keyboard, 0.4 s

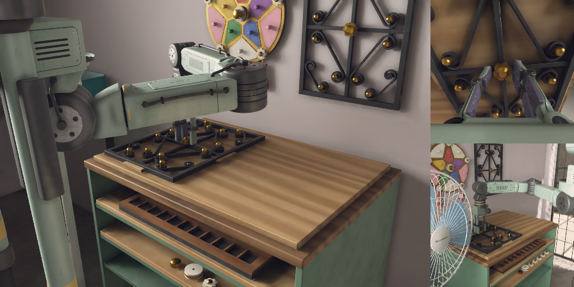R -93 427 1181, 0 100 0, -68 0 73, 43. Base. Camera 477, -1 36 93, 100 2 0

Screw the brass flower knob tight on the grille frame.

> q50
